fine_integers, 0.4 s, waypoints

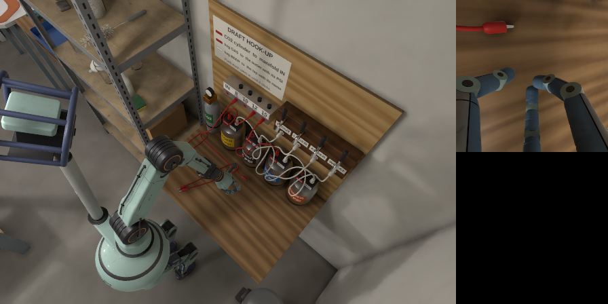R 445 -156 61, 32 -47 -82, -62 -76 19, 20, tips 0 -34 147, 8 5 147, -8 5 147. Base. Camera 4 -505 1444, 36 33 -87, 68 -74 0
44549,-15564,6052,25592,-8306,6682,1957,0,-3393,14655,837,474,14661,-838,509,14665,0,0,0

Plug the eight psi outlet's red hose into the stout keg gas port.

49208,-13462,5983,23149,-13770,6537,2004,0,-3391,14658,816,466,14649,-906,474,14706,26,2,0
